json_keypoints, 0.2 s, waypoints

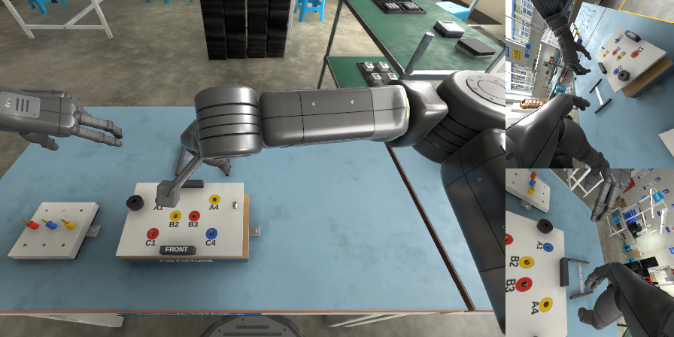R 437 79 925, 25 -20 -95, 65 76 1, 41, tips 15 19 124, 24 74 125, 6 75 125, -10 41 66, -21 39 59. L 450 327 967, 41 7 -91, -17 99 0, 96, tips 15 12 123, 23 -106 124, 6 -106 126, -10 -40 66, -22 -39 59. Base. Head 0 44. Camera 140 3 1280, 62 0 -79, 0 -100 0
{"right": {"points": [407.6, 103.2, 1038.3, 417.7, 55.8, 924.3, 457.2, 102.5, 924.8], "thumb": [14.5, 18.6, 124.2], "index": [24.1, 74.5, 125.5], "middle": [5.9, 75.0, 125.4], "ring": [-10.1, 40.7, 66.3], "little": [-21.1, 39.5, 59.3]}, "left": {"points": [400.5, 318.3, 1076.2, 440.5, 383.7, 967.2, 459.9, 269.3, 967.4], "thumb": [15.2, 12.3, 123.0], "index": [23.4, -106.1, 124.1], "middle": [6.5, -106.2, 125.7], "ring": [-10.2, -40.0, 65.9], "little": [-21.5, -38.8, 59.2]}, "base": [0.0, 0.0, 0.000], "head": [0.000, 0.769]}

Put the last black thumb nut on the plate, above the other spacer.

{"right": {"points": [450.5, 66.1, 1034.4, 454.7, 22.1, 918.8, 497.0, 66.4, 919.7], "thumb": [14.5, 18.7, 124.2], "middle": [5.9, 75.1, 125.3], "ring": [-10.1, 40.7, 66.4], "little": [-21.5, 39.5, 58.6]}, "left": {"points": [400.5, 318.2, 1076.2, 440.6, 383.5, 967.2, 459.9, 269.1, 967.5], "thumb": [15.3, 11.9, 123.3], "index": [23.5, -106.2, 124.6], "middle": [6.6, -105.8, 125.6], "ring": [-10.3, -40.0, 65.5], "little": [-20.6, -38.8, 58.9]}, "base": [-0.1, 0.2, 0.000]}
